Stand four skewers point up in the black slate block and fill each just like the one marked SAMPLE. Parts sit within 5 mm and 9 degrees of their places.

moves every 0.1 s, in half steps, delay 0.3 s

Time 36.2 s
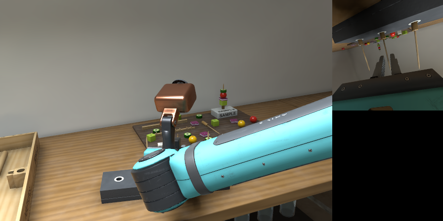C518 R504574405514525596401500514016

R573446585477482497500
R575470605477480499500
R572490618479480498500
R569504623482480500500
R565516625484482499500
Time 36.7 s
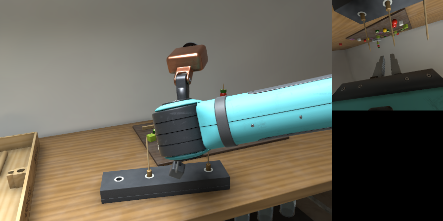C518 R514561413507536593400504506016

R559526627484482499500
R553536628484482499500
R549542629485482499500
R545548627486482501500
R541552628488482500500
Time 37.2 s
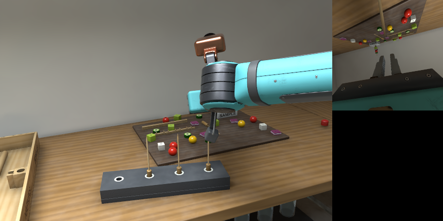C518 R527563439495549587400505492016

R537560627488480500500
R532566624488480500500
R528568615488482502500
R521568602490484502500
R517564582492486502500
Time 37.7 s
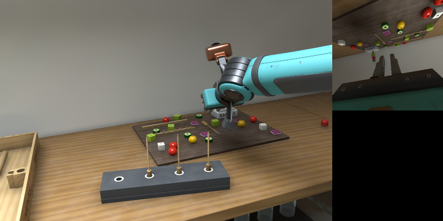C518 R535574465484558579403504478016

R511556563494488501500
R509544541496492501500
R505532523498494500500
R504518509
hold
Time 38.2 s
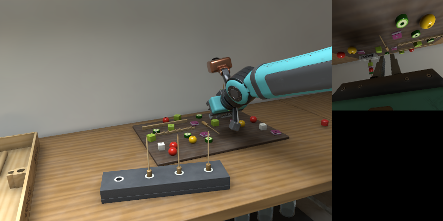C518 R538588484475564573406501467016

hold
hold
R502512498
R502526498
R500536498
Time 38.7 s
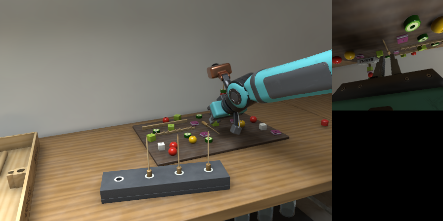C518 R539591486473564572406500465016

R500534500
R502526498
R502518498
R502508498
hold
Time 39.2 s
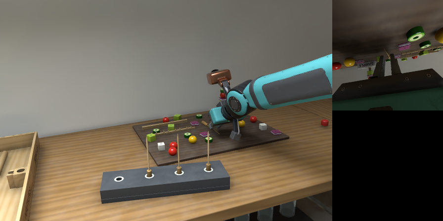C518 R538598486474564572406501465016

R502500500
R502500498500500500490
R502498498
hold
hold
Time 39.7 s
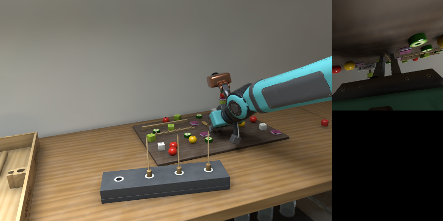C518 R539599486474564572406500465006

hold
hold
R499476496498500500500
R494454491494502501500
R481438475484504501500
R467436458470504502500
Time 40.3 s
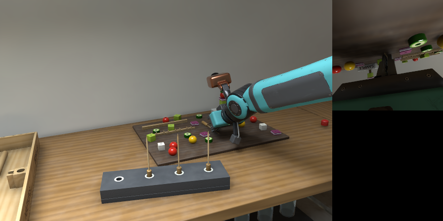C518 R538599486474564572406500465003

R451440441460506502500
R440444427454506504500
R430448419451506502500
R427450413451508500500
R422454408449508500500
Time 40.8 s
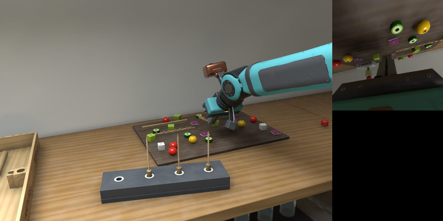C518 R532588479475576560405494469003

R419456405449508500500
R419458405449508498500
R418458403451510498500
R418460401450510496500
R418464401450510496500
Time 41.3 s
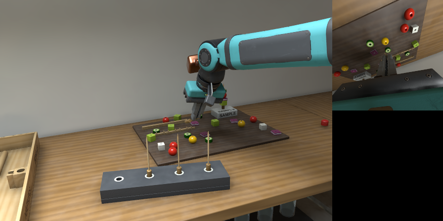C518 R515578459477593529404483480003

R416464401450510494500
R416466401450510494500
R416468401449510492500
R418470403449510492500
R419474405449510492500
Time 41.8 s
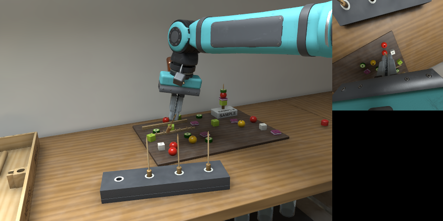C518 R499571441481598500402481492003

R421476406449510490500
R424482408451510490500
R429486413450510488500
R437494421453508489500
R445500434457508489500
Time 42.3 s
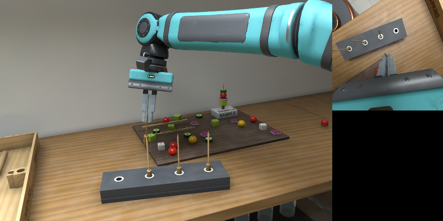C518 R482566421486593467401487505003

R458510447463506491500
R469516459470506492500
R480522473
R488522484489502498500
R496516493
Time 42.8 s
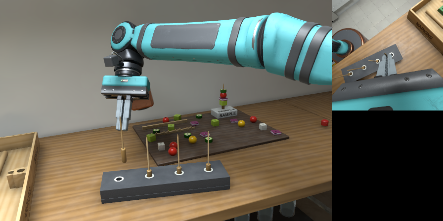C518 R470566407490580441401497513003

hold
R502502498
hold
hold
hold
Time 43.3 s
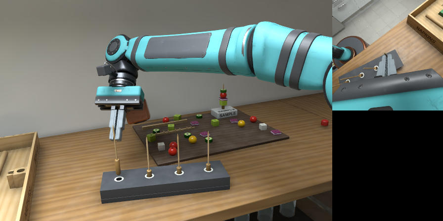C518 R467569405491576436401500514003

R502504500
R502510500502500500500
R502516500
R502518498
R502524498
R502528498
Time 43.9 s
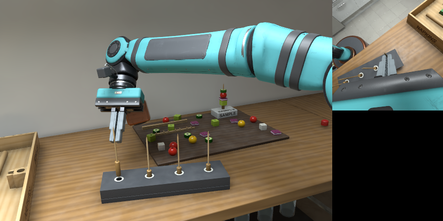C518 R467571405491577437401500514003

R502528498
R502524498
R502518498
R504510497
R504504499
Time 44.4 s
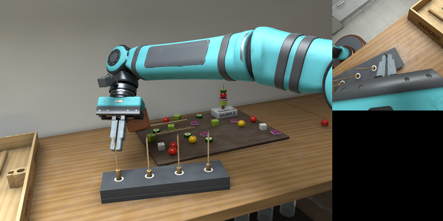C518 R467577405491577437401500514003

hold
hold
hold
R502498498500500500513
hold
hold
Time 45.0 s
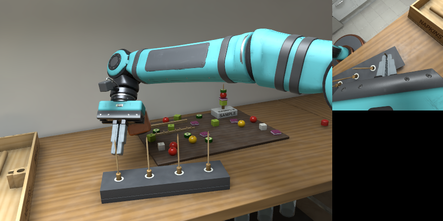C518 R467579405491577437401500514003

hold
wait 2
R503480504502498502500
R504464511505496503500
R511460532514488507500
R516470556523482512500
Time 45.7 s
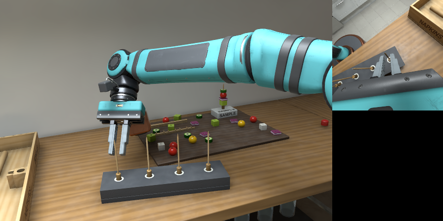C518 R467579405491577437401500514016

R521488581530474514500
R526500597533470513500
R529510608533468513500
R530514612535468513520
R531520618535466511500
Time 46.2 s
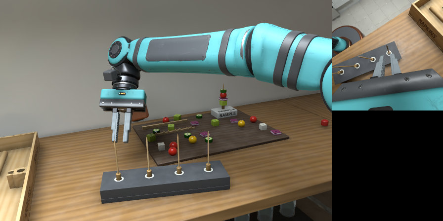C518 R470574415492584446400492503016

R531524620535466509500
R531528620534464507500
R533530620534464507500
R531534618536464505500
R530536614535464503500
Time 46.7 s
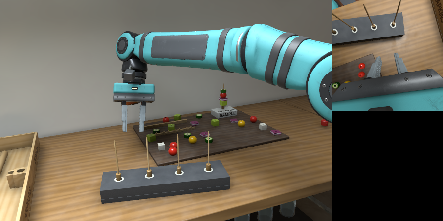C518 R476579442496595468405487473036

R528538604533466501500
R525536591529468500500
R521536571524472499500
R515534552520478498500
R509530533514486499500
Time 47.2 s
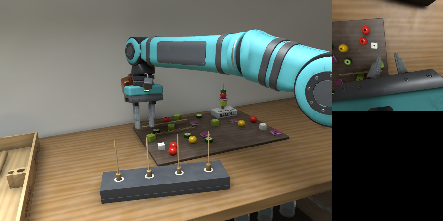C518 R482586465499599490415494448036

R506524517510492500500
R504514509
hold
R502500500
hold
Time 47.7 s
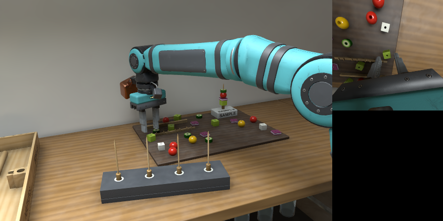C518 R483593473500600499421500439036

hold
hold
R502506498
R501516496
R502524498
R502524498
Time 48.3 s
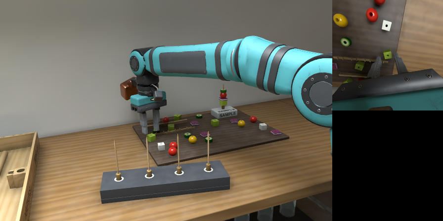C518 R484593473500600500421500439036

R502516498
R502510498
R502504498
hold
hold
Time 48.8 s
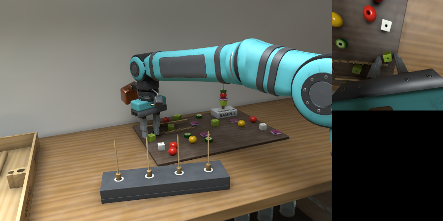C518 R483598473500600500421500439036

R502498498500500500483
hold
hold
hold
hold
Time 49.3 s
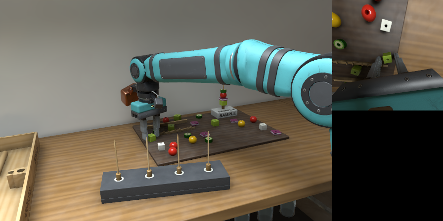C518 R483599473500600500421500439024

hold
R507474492500502500500
R513452483500506500500
R528432459500514500500
R543424434500522500500
R559422410500528500500
R566422396500530500500
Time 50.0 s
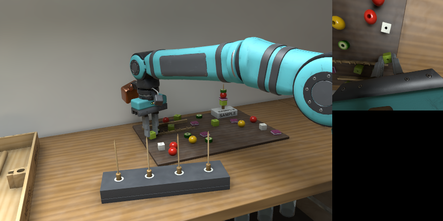C518 R486592469500600500418500443022

R571428389500530500500
R573432389500530500500
R574434386500530500500
R576436384500528500500
R575440382498528500500
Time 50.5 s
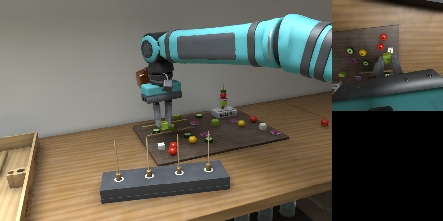C518 R498578450500600500409500459022

R574444382498528498500
R571452389500526498500
R566458396500522498500
R559468412500518500500
R548476427500514500500
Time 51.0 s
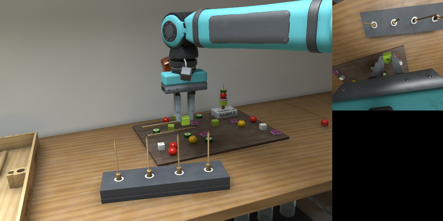C518 R514566424500600500402500481022

R538486445
R526492460
R515496476
hold
hold
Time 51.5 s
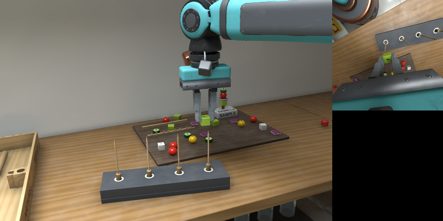C518 R522562412500600500401500488022

hold
R504506497
R504514497
R504520497
R504524497
R502528498
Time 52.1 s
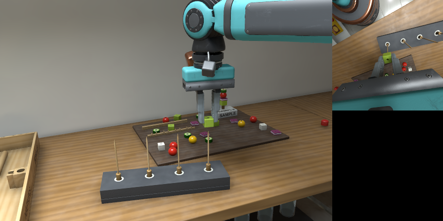C518 R523563411500600500401500488022

R502534498
R502548498
R502560498
R502568500
R502570498
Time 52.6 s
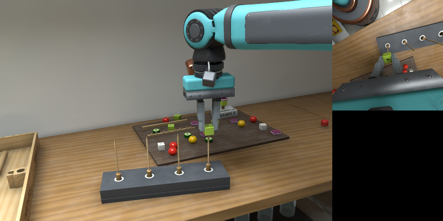C518 R523569411500600500401500488022

R504564497
R504554497
R504538497
R502524498
R502512498
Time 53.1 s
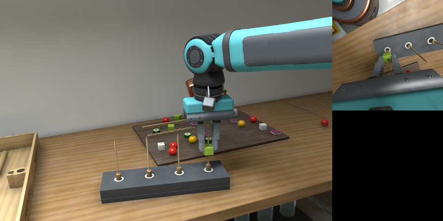C518 R523584411500600500401500488022

hold
hold
hold
R502496500500500500514
hold
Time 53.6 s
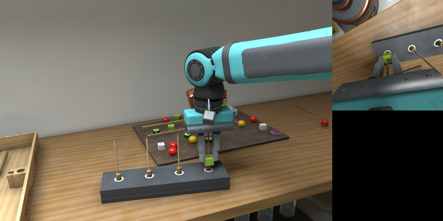C518 R523588411500600500401500488022

hold
R502498498
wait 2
R503478504
R503460514500496500500
R505454546500492500500
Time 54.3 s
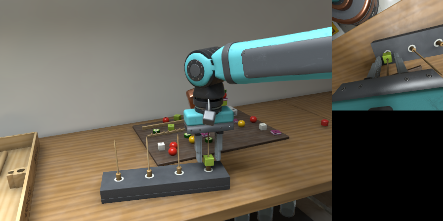C518 R523588411500600500401500488036

R510462576500486500500
R512476606500482500500
R513488620500480500500
R514496626500480500500
R514502628500482500503
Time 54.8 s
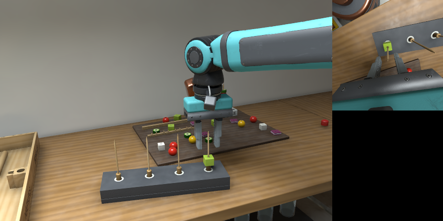C518 R524581424500600500402500480036

R514508628500482500500
R514512628502482500500
R514518626502482500500
R514522624502482502500
R514526616500484502500
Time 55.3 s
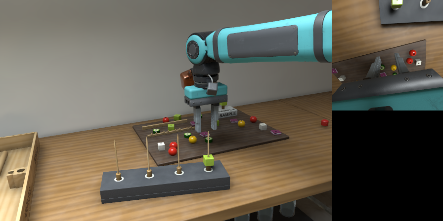C518 R526582448500600499405500468039

R512528606500484500500
R510530586502486500500
R508532566502488500500
R507528542502492500500
R505524523
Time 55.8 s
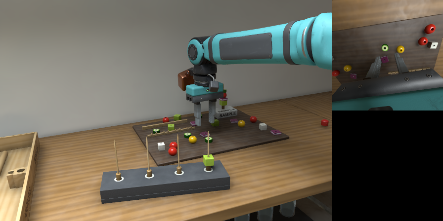C518 R529588472500600499410500457039

R504516511
hold
hold
hold
R502510498
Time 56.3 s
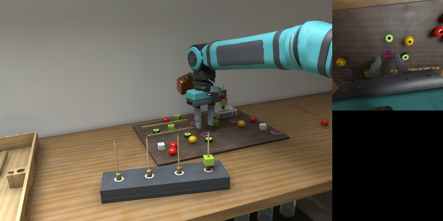C518 R529593478500600500411500454039

R502524498
R502532498
R502532498
R502524498
R502516498
R502508498
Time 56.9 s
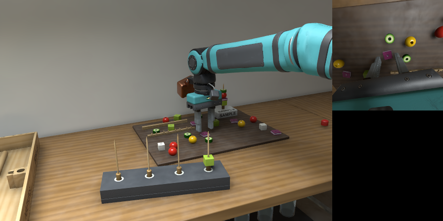C518 R529597478501600500411500454039

R502504498
hold
hold
hold
R502496500500498502484
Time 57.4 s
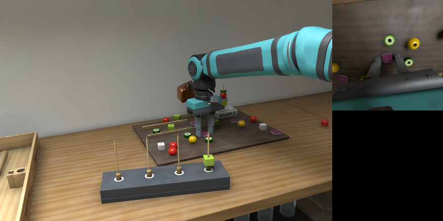C518 R529601478501600500411500454039

hold
hold
R502496498500500500500
hold
hold
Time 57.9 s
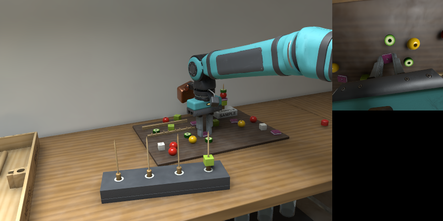C518 R529601478500600500412500453025

R501476494500502500500
R501456484500504500500
R499434457500510500500
R495426429500514500500
R494424403500518500500
R491424389500520500500
